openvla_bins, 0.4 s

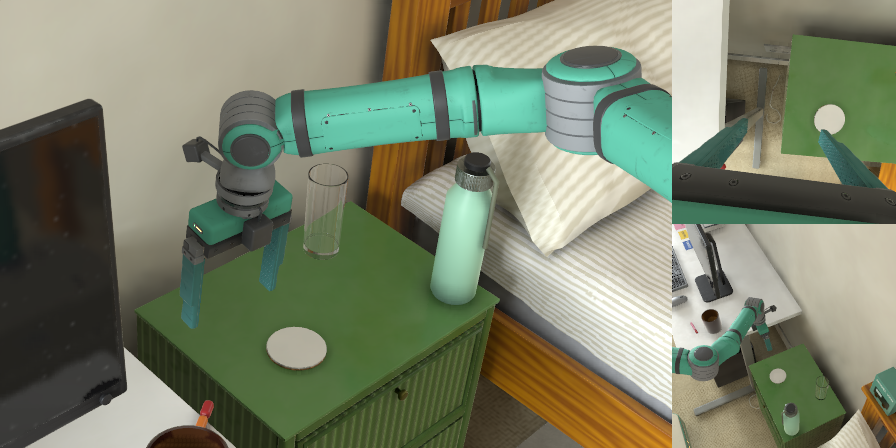R -139 96 1475, -15 75 64, 74 -34 57, 117. Camera 1139, 9 -80 -59

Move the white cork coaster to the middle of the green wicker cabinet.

164 140 189 134 129 135 231
